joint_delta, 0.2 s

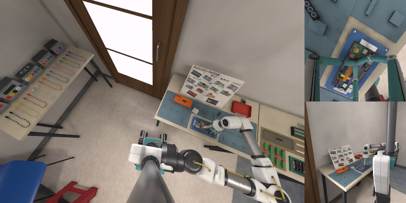R joints 91 107 -93 119 -93 82 28, 306 -477 2, 1 0 -100, -96 27 -1, 0, tips 0 -4 165, 5 3 166, -4 3 166. Torso joints 273. Base. Camera 116 0 949, 36 6 -93, 15 -99 0

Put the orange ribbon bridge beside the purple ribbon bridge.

R502481497516495503536500t500506497i490494496m511493495 B500500500
